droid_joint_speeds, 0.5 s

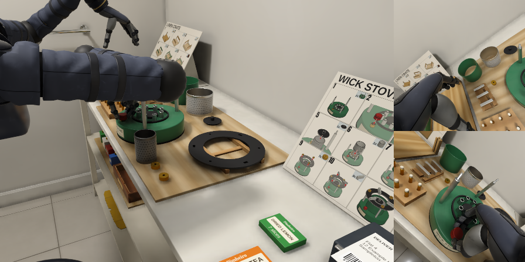R joints 80 7 -94 117 44 -97 103, 402 85 84, -3 3 -100, 99 10 -3, 19, tips 13 28 124, 24 62 125, 6 63 125, -10 43 56, -22 42 51. L joints 64 64 -35 120 68 -97 42, 496 311 264, 0 0 -100, -100 0 0, 96, tips 15 12 123, 21 -106 124, 4 -106 125, -13 -107 122, -28 -104 102. Torso joints 641. Base. Camera 103 -832 479, 49 76 -43, 85 -53 2

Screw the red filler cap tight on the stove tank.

[0.20, -0.45, -0.11, -0.56, 0.74, -0.53, 1.52, 0.95, 0.003, 0.002, 0.002, -0.001, 0.002, 0.002, 0.000, 0.000, 0.000, 0.000, 0.000, 0.000, 0.000, 0.000, 0.000, 0.03, -0.02, 0.00, -0.01, 0.00, -0.03, 0.00, 0.00, 0.000, 0.000, 0.000, 0.000, 0.000, 0.000, 0.000, 0.000, 0.000, 0.000, 0.000, 0.000, 0.000, 0.000, 0.000, -0.007, 0.000, 0.000, 0.000]
